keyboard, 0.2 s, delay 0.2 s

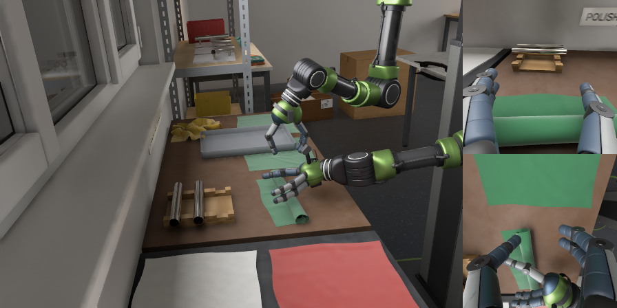R 138 483 1153, 0 100 0, 99 0 15, 60, tips 0 -39 145, 12 38 147, -12 38 147. L 74 519 987, -97 21 -12, -11 9 99, 126, tips 0 75 145, 12 -74 147, -12 -74 146. Base. Camera 1370, -3 39 92, 100 7 0

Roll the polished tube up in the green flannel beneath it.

L> d9 w1
